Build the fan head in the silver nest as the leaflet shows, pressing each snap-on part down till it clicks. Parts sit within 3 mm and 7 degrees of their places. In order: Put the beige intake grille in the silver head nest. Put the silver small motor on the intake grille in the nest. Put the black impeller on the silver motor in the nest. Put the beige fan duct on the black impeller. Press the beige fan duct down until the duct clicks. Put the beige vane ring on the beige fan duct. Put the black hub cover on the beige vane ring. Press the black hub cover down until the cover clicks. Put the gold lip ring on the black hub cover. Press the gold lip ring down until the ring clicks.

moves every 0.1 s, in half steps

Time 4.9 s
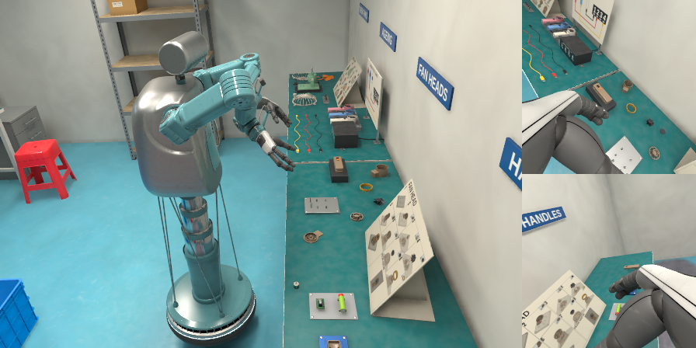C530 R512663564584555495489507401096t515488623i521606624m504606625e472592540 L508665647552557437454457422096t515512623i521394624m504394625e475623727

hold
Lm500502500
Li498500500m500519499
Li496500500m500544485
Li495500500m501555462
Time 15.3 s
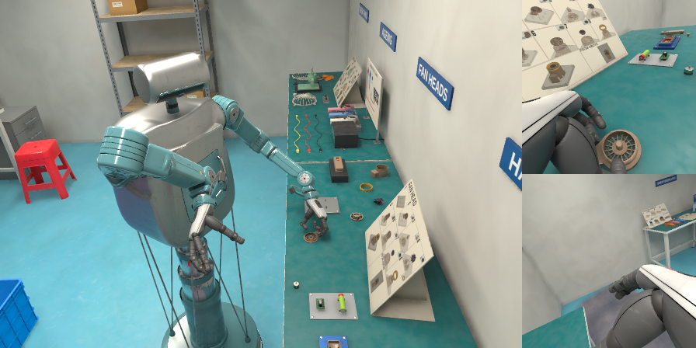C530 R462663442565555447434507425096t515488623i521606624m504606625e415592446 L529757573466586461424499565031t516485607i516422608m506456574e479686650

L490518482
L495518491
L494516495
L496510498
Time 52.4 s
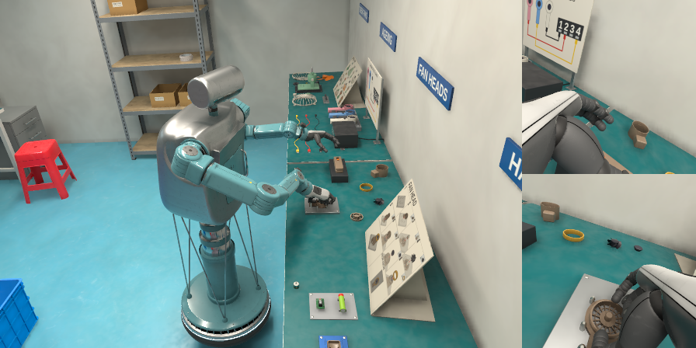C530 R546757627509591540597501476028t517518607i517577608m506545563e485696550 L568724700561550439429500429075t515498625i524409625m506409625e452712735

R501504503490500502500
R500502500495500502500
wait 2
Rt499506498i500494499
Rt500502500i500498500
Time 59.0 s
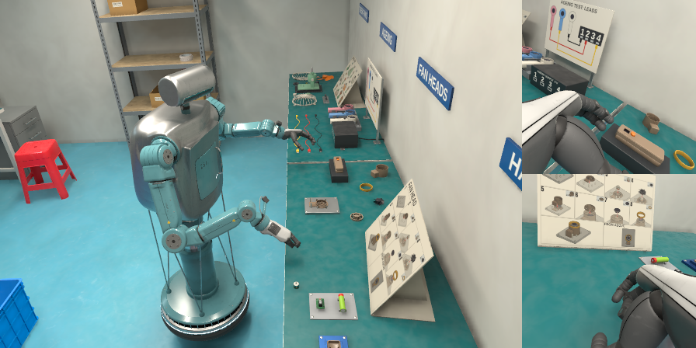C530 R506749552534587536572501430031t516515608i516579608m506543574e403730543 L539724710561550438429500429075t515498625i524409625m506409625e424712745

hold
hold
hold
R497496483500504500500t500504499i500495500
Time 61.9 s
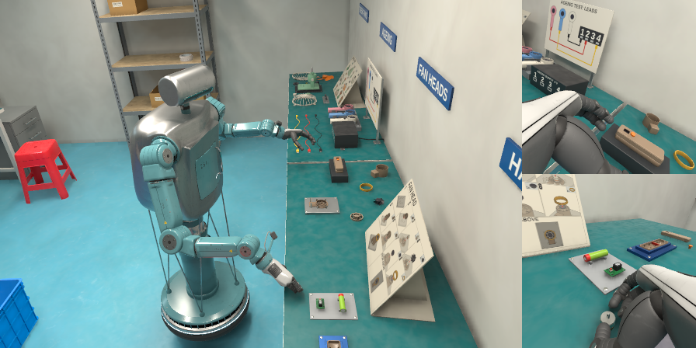C530 R510759507552581526544500410014t517526606i517567607m506544574e403726538 L539724710561550438429500429075t515498625i524409625m506409625e424712745

hold
hold
hold
Rt500505500i500495500
hold
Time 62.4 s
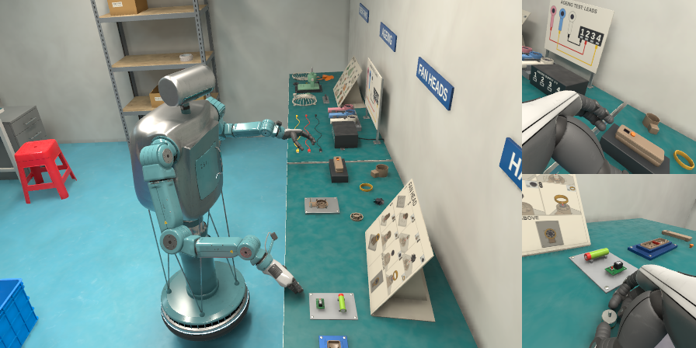C530 R510760507552581525544499410011t517528606i517565608m506543574e404726538 L539724710561550438429500429075t515498625i524409625m506409625e424712745

Ri500495500
Rt500502500i500495500
Rt500497500i500499500
Rt500501498i501497498m500500499
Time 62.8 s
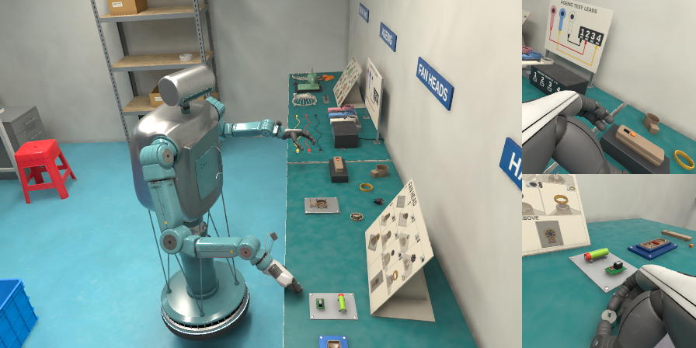C530 R510760507552581525544499410008t517530607i518562608m506543574e404726538 L539724710561550438429500429075t515498625i524409625m506409625e424712745

Rt500506497i501493496m500500497
Rt501510496i502491495
Rt501508497m500500497
Rt501510496i502489495m500500497
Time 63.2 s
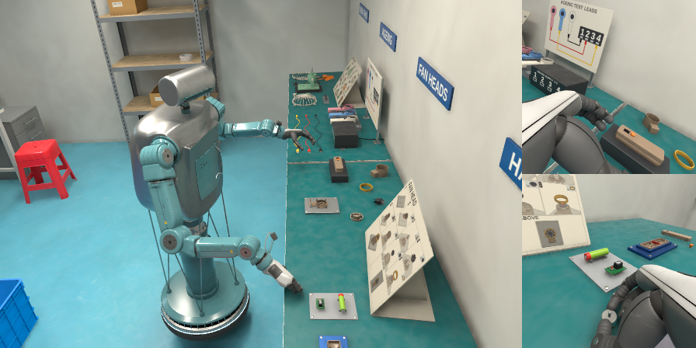C530 R510760507552581525544500410006t518531606i519561607m506543570e404726538 L539724710561550438429500429075t515498625i524409625m506409625e424712745

Rm500500497
Rm500500497
Rm500500497
R500494500
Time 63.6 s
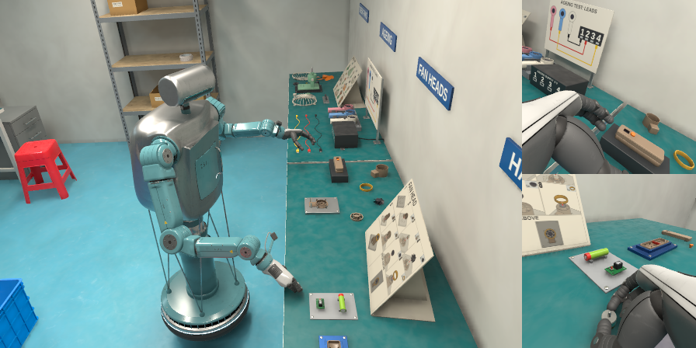C530 R510760507552581525544500410006t518531607i518561608m506544567e404726538 L539724710561550438429500429075t515498625i524409625m506409625e424712745

R500482500m500500497
R494464499
R484448497500502500500
R463442494500504500500m500501498
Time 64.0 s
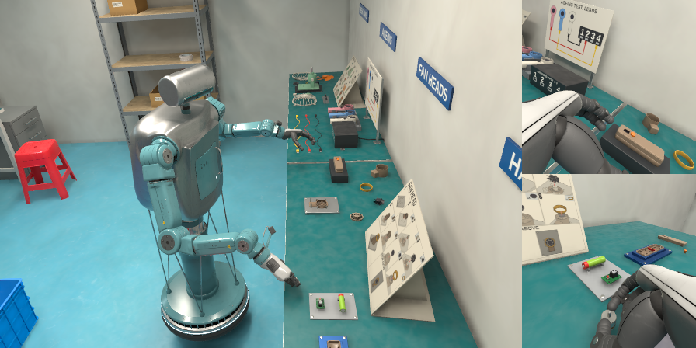C530 R508751507553581525543500410006t518531607i518561608m506544564e402726537 L539724710561550438429500429075t515498625i524409625m506409625e424712745

R436438490500506500500
R415442487500508500500
R407446486500508500500
R404454484502508501500e416486481
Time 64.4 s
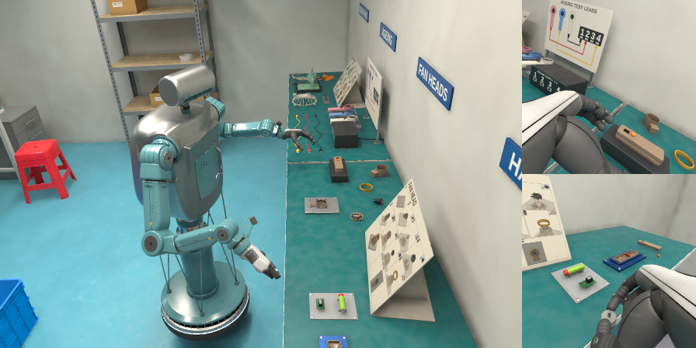C530 R493741504554581522539499408007t518531607i518561608m506545563e389725534 L539724710561550438429500430075t515498625i524409625m506409625e424712745

R399464484502508501500e411482488
R395472485501510503500
R393480484499512502500
R394488482500512500500
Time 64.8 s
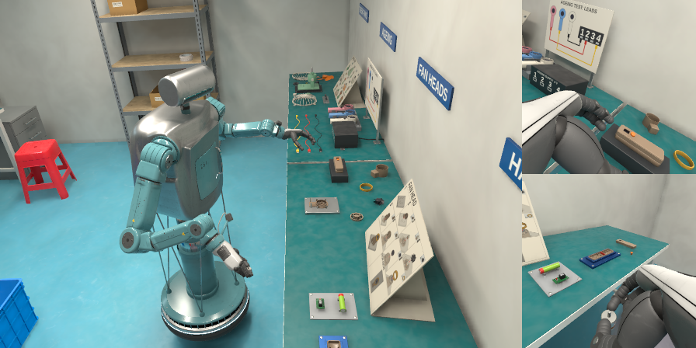C530 R471734501555581518532499405007t518531607i518561608m506545563e370722534 L539724710561550438429500430075t515498625i524409625m506409625e424712745

R394496477500512500500
R394504471500512500500
R396514468502510501500
R397520470502510501500
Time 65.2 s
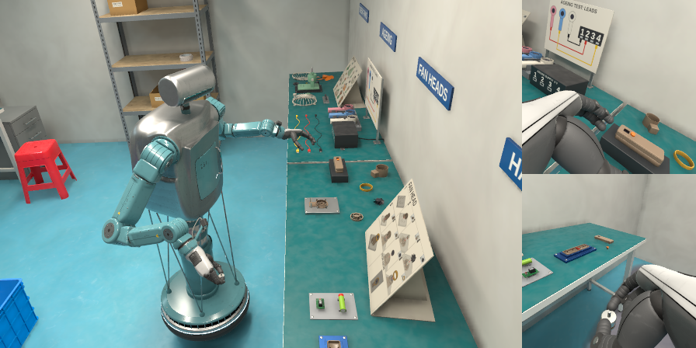C530 R449735495557581514524500403007t518531607i518561608m506545563e352718543 L539724710561550438429500430075t515498625i524409625m506409625e424712745

R396524476500510500500
R395524485499512502500
R395526494499512502500e435466569
R399528500500510500500e442464568
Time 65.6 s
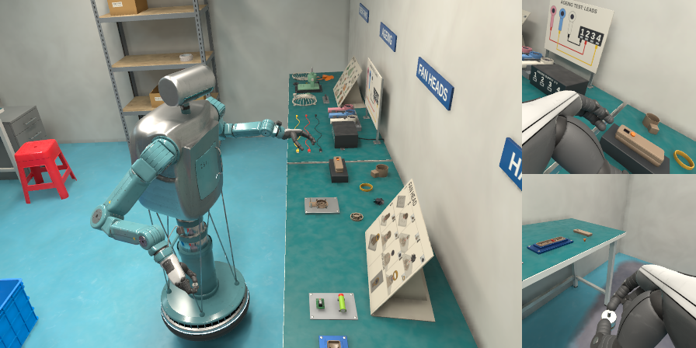C530 R424740492557581509515500401007t518531607i518561608m506545563e338713556 L539724710561550438429500430075t515498625i524409625m506409625e424712745

R405530500500510500500e453466564
R423528500500508500500
R448524498
R470516497500502500500
